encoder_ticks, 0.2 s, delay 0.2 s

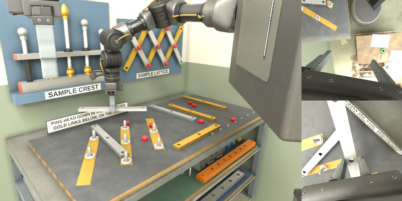R joints 98 46 -125 85 -62 8 -61, 547 -429 113, 0 0 -100, 19 -98 0, 30. L joints 139 9 -130 107 -47 38 -142, 484 108 377, 0 0 -100, -54 84 0, 110. Torso joints 874. Camera 265 456 433, 13 -95 -30, -99 -14 1
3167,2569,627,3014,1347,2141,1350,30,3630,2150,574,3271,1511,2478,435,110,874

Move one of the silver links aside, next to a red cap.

3147,2694,639,3000,1341,2125,1022,0,3628,2151,573,3272,1512,2476,435,110,875
